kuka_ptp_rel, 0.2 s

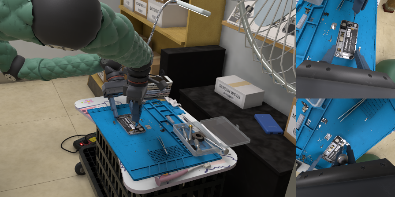R joints 92 24 -116 96 89 -65 90, 760 -9 71, 0 0 -100, -29 -96 0, 10. L joints 20 29 -28 107 61 -74 144, 729 104 24, 22 -64 -74, -94 -34 0, 57. Torso joints 435. Base. Camera 645 -1005 618, 14 89 -43, 99 -12 6

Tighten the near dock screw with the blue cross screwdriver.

R: PTP_REL {A1 0.04, A2 -0.18, A3 -0.06, A4 -0.15, A5 0.18, A6 0.08, A7 -23.39}
R: GRIP(0.3)
L: GRIP(56.7)
